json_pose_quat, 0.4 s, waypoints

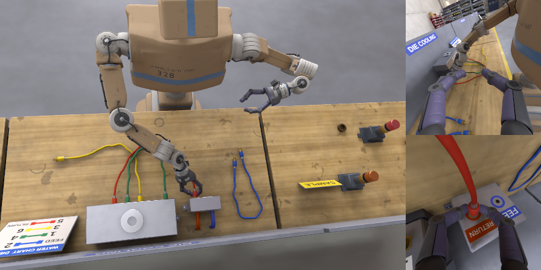R 574 52 63, 58 39 -71, -2 88 47, 14, tips 0 -15 145, 0 15 146. L 262 254 357, 23 -94 -25, -96 -17 -24, 30, tips 0 24 146, 0 -23 147. Base. Camera 722 -120 1426, -30 16 -94, 9 99 14
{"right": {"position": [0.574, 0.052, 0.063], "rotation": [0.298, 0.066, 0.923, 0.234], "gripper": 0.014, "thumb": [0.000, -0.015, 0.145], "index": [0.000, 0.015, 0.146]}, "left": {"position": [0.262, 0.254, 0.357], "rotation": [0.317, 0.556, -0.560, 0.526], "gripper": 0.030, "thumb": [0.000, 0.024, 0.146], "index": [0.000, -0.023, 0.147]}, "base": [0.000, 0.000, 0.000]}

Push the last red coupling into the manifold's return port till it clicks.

{"right": {"position": [0.572, 0.052, 0.062], "rotation": [0.299, 0.067, 0.923, 0.233], "gripper": 0.000, "thumb": [0.000, -0.008, 0.142], "index": [0.000, 0.004, 0.142]}, "left": {"rotation": [0.316, 0.556, -0.561, 0.527], "gripper": 0.031, "thumb": [0.000, 0.024, 0.147]}}
